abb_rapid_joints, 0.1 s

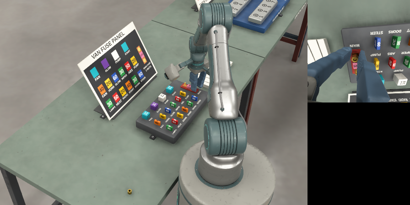R joints 71 46 98 0 36 -33, 214 -547 72, 0 0 -100, 62 78 0, 20. Torso joints 240. Base. Camera 24 973 1346, 18 -72 -67, -97 -25 0
MoveAbsJ [71.5,45.8,97.7,0.1,36.1,-33.1], vmax, fine, tool0;
g_MoveTo 19.9;
Set_torso [239.7];
Set_base [0.0,0.0,0.0];

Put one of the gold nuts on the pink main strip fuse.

MoveAbsJ [71.9,45.2,98.1,0.1,36.4,-60.1], vmax, fine, tool0;
Set_base [0.1,0.1,0.0];
